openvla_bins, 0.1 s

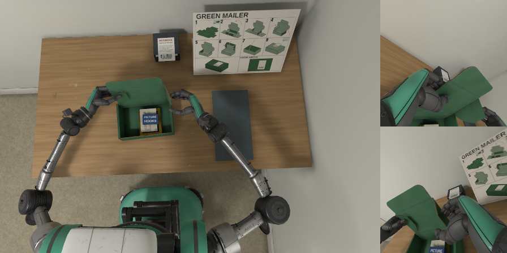R -68 -94 980, -92 -6 38, 12 -98 15, 41, tips 15 19 124, 21 76 125, 4 74 125, -12 74 122, -28 77 110. L -284 -130 985, 98 -14 15, 17 95 -26, 2, tips 16 -38 123, 23 -55 125, 5 -56 125, -12 -57 121, -27 -58 109. Base. Camera 1928, 0 -18 -98

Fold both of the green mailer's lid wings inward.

131 123 129 123 117 123 107 128 128 128 128 128 128 128 128 128 128 128 128 128 128 128 128 128 128 128 128 128 0 128 128 128 128 128 128 128 128 128 128 128 128 128 128 128 128 128 128
